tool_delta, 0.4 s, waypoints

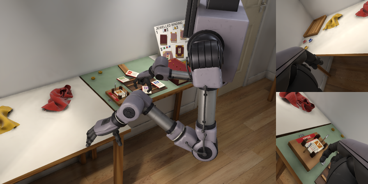R 65 938 1453, 1 100 1, -82 0 57, 43, tips 15 7 120, 24 86 121, 5 43 74, -11 40 66, -27 38 60. L -97 802 850, 0 100 0, 98 0 -19, 96, tips 15 12 123, 26 -105 124, 5 -106 125, -16 -106 122, -40 -102 103. Base. Camera 1039, 2 55 83, 100 -4 0

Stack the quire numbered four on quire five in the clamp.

R500500500500500500499t500500500i500500500m500500500r500500500l500500500 L500500500500500500500t500500500 B437397600
